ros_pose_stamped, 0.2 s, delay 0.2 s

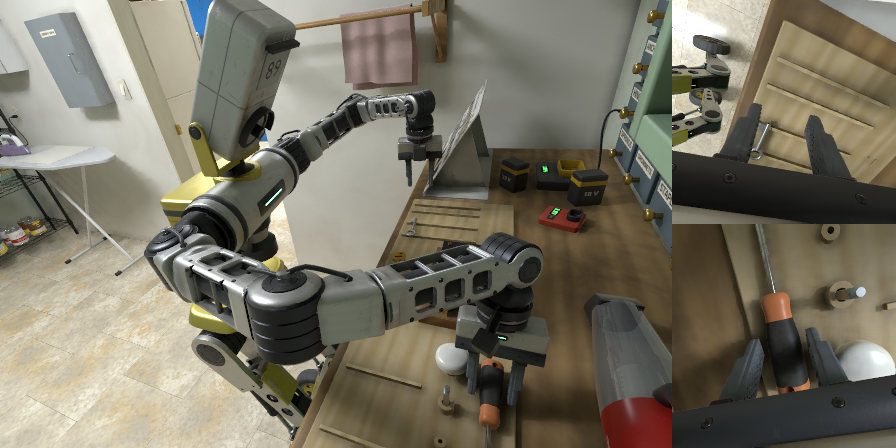R 550 -229 35, -2 -26 -97, -100 8 0, 43. L 384 314 111, 0 0 -100, 100 10 0, 45. Base. Camera 491 -573 539, -33 79 -52, 94 31 -14
right_pose: {position: {x: 0.5505, y: -0.2290, z: 0.0345}, orientation: {x: 0.673, y: -0.728, z: 0.088, w: 0.097}}
right_gripper: {position: 0.0435}
left_pose: {position: {x: 0.3843, y: 0.3141, z: 0.1112}, orientation: {x: 0.672, y: 0.740, z: 0.000, w: 0.001}}
left_gripper: {position: 0.0449}
base: {forward: 0.0000, left: 0.0000, turn_left: 0.000}

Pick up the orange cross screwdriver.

right_pose: {position: {x: 0.5507, y: -0.2291, z: 0.0273}, orientation: {x: 0.672, y: -0.729, z: 0.088, w: 0.096}}
left_pose: {position: {x: 0.3843, y: 0.3142, z: 0.1112}, orientation: {x: 0.672, y: 0.740, z: 0.000, w: 0.001}}
